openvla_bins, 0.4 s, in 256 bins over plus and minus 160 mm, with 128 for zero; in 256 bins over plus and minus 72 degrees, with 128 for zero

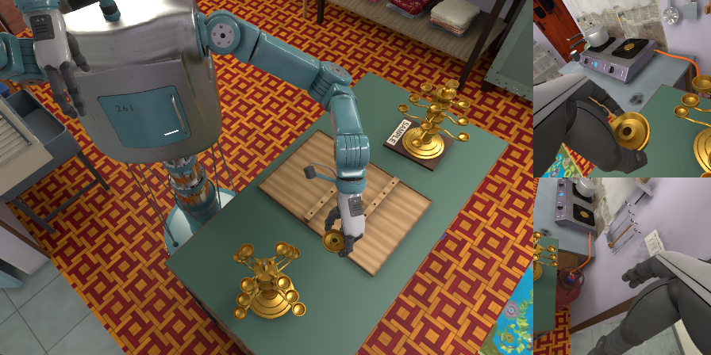R -345 -167 712, 6 54 84, 15 83 -54, 96, tips 15 -12 123, 21 106 124, 4 106 125. L 160 148 894, -22 62 75, -37 -77 52, 35, tips 15 -12 124, 15 -79 125, 6 -45 62. Base. Camera 1939, -7 -54 -84

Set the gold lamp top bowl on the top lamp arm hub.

128 128 128 128 128 128 255 128 128 128 128 128 128 128 128 128 53 139 96 128 131 131 52 128 128 128 128 128 128 128 128 128 128 128 128
